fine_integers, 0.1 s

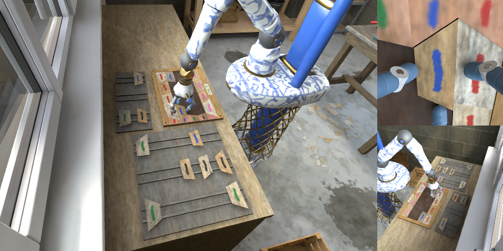R 476 75 17, 9 5 -99, 86 -50 5, 59, tips 0 -35 147, 32 19 147, -34 19 147. Base. Camera 703 814 781, -23 -61 -76, -96 25 10
47636,7487,1728,27153,15656,1585,5853,0,-3549,14665,3218,1878,14655,-3414,1895,14679,0,0,0

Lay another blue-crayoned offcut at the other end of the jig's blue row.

47525,7113,1705,27166,15673,1594,5842,0,-3602,14688,3224,1890,14649,-3271,2106,14763,6,21,2
